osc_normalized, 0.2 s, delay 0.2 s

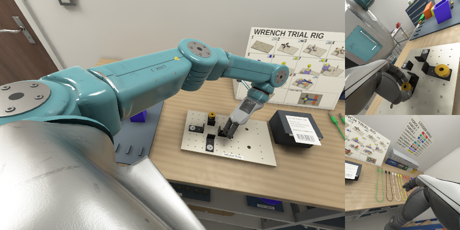R 537 -279 345, 1 1 -100, 100 0 1, 96, tips 15 -12 123, 21 106 124, 4 106 125. L 480 171 44, -5 -2 -100, 99 14 -6, 22, tips 16 -27 124, 24 -64 125, 6 -64 125. Base. Head 50 50. Camera 105 59 518, 42 49 -76, 76 -65 0

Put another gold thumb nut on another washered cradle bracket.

[0.000, 0.000, 0.000, 0.000, 0.000, 0.000, -1.00, 0.000, 0.000, 0.000, 0.000, 0.000, 0.000, 0.000, 0.000, 0.000, 0.001, -0.001, 0.030, -0.001, -0.002, 0.563, 0.36, -0.001, 0.020, 0.001, 0.000, -0.008, 0.000, 0.000, -0.009, 0.000, 0.000, 0.000, 0.000, 0.000, 0.000]
